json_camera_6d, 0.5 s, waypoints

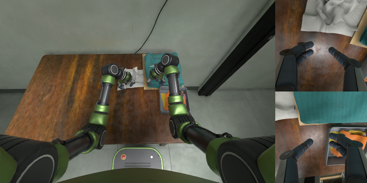R 128 -51 881, 10 47 88, 99 -12 -5, 40, tips 0 -29 145, 12 28 147, -12 28 147. L -77 -39 899, 2 40 92, 98 -18 6, 38, tips 0 28 146, 12 -27 147, -12 -27 147. Base. Head 0 60. Camera 859, 0 -50 -87
{"right": {"position": [0.128, -0.051, 0.881], "rotation": [-0.075, -0.874, 0.480, 0.992, -0.115, -0.054], "gripper": 0.040, "thumb": [0.000, -0.029, 0.145], "index": [0.012, 0.028, 0.147], "middle": [-0.012, 0.028, 0.147]}, "left": {"position": [-0.077, -0.039, 0.899], "rotation": [-0.191, -0.900, 0.392, 0.981, -0.183, 0.059], "gripper": 0.038, "thumb": [0.000, 0.028, 0.146], "index": [0.012, -0.027, 0.147], "middle": [-0.012, -0.027, 0.147]}, "base": [0.000, 0.000, 0.000], "head": [-0.001, 1.049]}

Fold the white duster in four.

{"right": {"position": [0.078, -0.050, 0.889], "rotation": [-0.115, -0.886, 0.450, 0.993, -0.117, 0.022], "gripper": 0.040, "thumb": [0.000, -0.029, 0.145], "index": [0.012, 0.028, 0.147], "middle": [-0.012, 0.028, 0.147]}, "left": {"position": [-0.129, -0.055, 0.961], "rotation": [-0.217, -0.847, 0.485, 0.976, -0.179, 0.123], "gripper": 0.038, "thumb": [0.000, 0.027, 0.146], "index": [0.012, -0.027, 0.147], "middle": [-0.012, -0.027, 0.147]}, "base": [0.000, 0.000, 0.000], "head": [0.002, 1.049]}
